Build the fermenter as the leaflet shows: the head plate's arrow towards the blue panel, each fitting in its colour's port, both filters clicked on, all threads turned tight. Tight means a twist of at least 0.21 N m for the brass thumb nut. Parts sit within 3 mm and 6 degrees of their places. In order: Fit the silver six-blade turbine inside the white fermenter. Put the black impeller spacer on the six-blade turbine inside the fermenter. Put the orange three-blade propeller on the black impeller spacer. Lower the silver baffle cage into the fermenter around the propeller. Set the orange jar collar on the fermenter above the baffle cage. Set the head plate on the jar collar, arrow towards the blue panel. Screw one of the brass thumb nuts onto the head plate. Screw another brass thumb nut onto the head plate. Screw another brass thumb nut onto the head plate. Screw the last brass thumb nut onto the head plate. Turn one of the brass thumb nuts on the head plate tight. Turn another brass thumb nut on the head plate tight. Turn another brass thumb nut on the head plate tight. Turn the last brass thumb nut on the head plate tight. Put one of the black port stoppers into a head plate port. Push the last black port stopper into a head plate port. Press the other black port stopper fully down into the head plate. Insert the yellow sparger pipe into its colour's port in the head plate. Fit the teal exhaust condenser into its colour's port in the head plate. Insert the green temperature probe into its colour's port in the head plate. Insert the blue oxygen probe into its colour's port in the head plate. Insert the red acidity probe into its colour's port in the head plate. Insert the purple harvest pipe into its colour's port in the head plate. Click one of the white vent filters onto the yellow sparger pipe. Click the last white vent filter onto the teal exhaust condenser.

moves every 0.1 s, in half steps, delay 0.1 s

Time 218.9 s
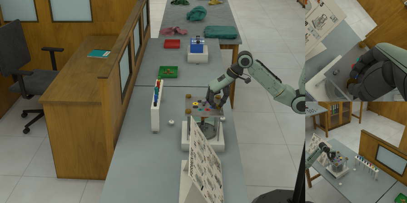C529 R575727645503599511401504490012t520543648i530575650m508573649r486551567e672716628

Rt500489500i500509500m500508500r500499504
Rt500484500i500511500m500511500r500499506
Rt500484500i500510500m500511500r500499508
Rt499492501i500505501m500507501r500499507
Rr500499506
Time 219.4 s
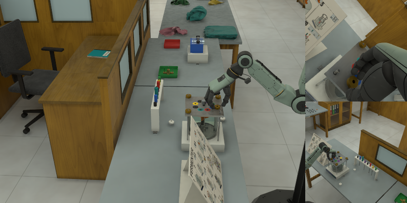C529 R576727645504599511401505490038t520528648i531586650m508583649r487550573e672716628

Ri500499500r500499504
Rt500501500
Rr500499501
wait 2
R500504503494500502500
R498508504488502505500t500501500i500499500m500498500
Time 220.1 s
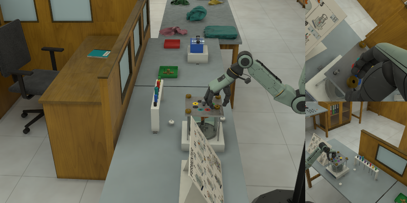C529 R576727645504599511401505490042t519525649i530587650m508587650r487548579e672716628

R498510504486502505500t500505500i500496500m500495500
R497508503487500503500m500496500
R498504501493500504500t500502500i500499500m500499500
Rt500508498i500496499m500496498r500500498
Rt500501500i501500500m500499500r500500501
